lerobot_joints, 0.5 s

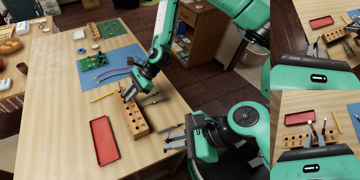R joints -50 129 32 123 41 -41 91, 619 -293 93, 70 7 -71, 10 -100 0, 21. L joints 111 22 -108 120 -125 61 -94, 563 -38 159, 63 -31 -71, -45 -89 -1, 11. Torso joints 579. Camera 670 88 583, -14 -63 -77, -95 31 -8
{"right_j1.pos": -50.1, "right_j2.pos": 129.0, "right_j3.pos": 31.6, "right_j4.pos": 122.7, "right_j5.pos": 41.1, "right_j6.pos": -40.5, "right_j7.pos": 91.4, "right_grip.pos": 19, "left_j1.pos": 111.0, "left_j2.pos": 22.0, "left_j3.pos": -108.1, "left_j4.pos": 119.9, "left_j5.pos": -125.2, "left_j6.pos": 61.0, "left_j7.pos": -93.9, "left_grip.pos": 10, "t1.pos": 579.1}

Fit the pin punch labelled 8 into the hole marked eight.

{"right_j1.pos": -52.0, "right_j2.pos": 130.3, "right_j3.pos": 32.4, "right_j4.pos": 120.4, "right_j5.pos": 40.7, "right_j6.pos": -39.5, "right_j7.pos": 91.8, "right_grip.pos": 19, "left_j1.pos": 111.0, "left_j2.pos": 22.1, "left_j3.pos": -108.1, "left_j4.pos": 120.0, "left_j5.pos": -125.2, "left_j6.pos": 61.0, "left_j7.pos": -93.9, "left_grip.pos": 0, "t1.pos": 579.2}
